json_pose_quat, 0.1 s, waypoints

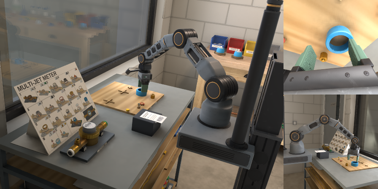R 539 -275 68, 0 1 -100, 58 -81 -1, 77. Base. Camera -25 1240 694, 32 -87 -38, -92 -39 10
{"arm": {"position": [0.539, -0.275, 0.068], "rotation": [0.004, -0.952, -0.305, -0.001], "gripper": 0.077}, "base": [0.000, 0.000, 0.000]}

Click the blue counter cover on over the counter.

{"arm": {"position": [0.539, -0.300, 0.066], "rotation": [-0.001, -0.952, -0.306, 0.000]}}
